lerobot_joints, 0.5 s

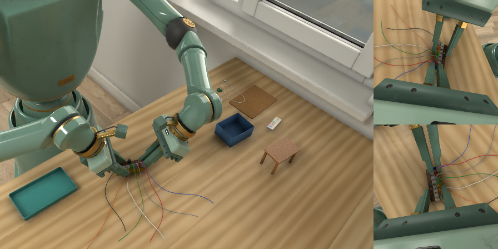R joints 56 36 -48 109 88 -91 -162, 537 -99 16, 25 48 -84, 88 -47 -1, 29. L joints 86 5 -74 50 -103 96 -108, 573 -51 30, -31 -56 -77, -88 47 1, 7. Torso joints 206. Camera 938 -432 712, -40 58 -71, 75 65 12
{"right_j1.pos": 55.7, "right_j2.pos": 35.8, "right_j3.pos": -47.5, "right_j4.pos": 109.2, "right_j5.pos": 88.0, "right_j6.pos": -90.7, "right_j7.pos": -162.1, "right_grip.pos": 27, "left_j1.pos": 85.5, "left_j2.pos": 5.0, "left_j3.pos": -73.9, "left_j4.pos": 50.1, "left_j5.pos": -103.2, "left_j6.pos": 95.7, "left_j7.pos": -108.3, "left_grip.pos": 6, "t1.pos": 205.6}

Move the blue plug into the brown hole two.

{"right_j1.pos": 55.0, "right_j2.pos": 35.4, "right_j3.pos": -47.8, "right_j4.pos": 108.1, "right_j5.pos": 87.2, "right_j6.pos": -90.3, "right_j7.pos": -163.0, "right_grip.pos": 0, "left_j1.pos": 86.3, "left_j2.pos": 5.3, "left_j3.pos": -73.8, "left_j4.pos": 51.0, "left_j5.pos": -103.1, "left_j6.pos": 96.2, "left_j7.pos": -107.5, "left_grip.pos": 0, "t1.pos": 205.1}
